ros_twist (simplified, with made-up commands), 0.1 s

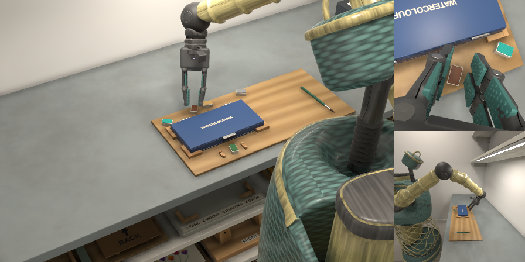R 679 163 816, -50 15 -85, 30 95 0, 27. Camera -638 466 1827, 75 -18 -64, -23 -97 -1

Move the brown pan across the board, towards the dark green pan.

twist: {linear: {x: 0.000, y: 0.000, z: -0.034}, angular: {x: 0.00, y: 0.00, z: 0.00}}
gripper: {position: 0.027}
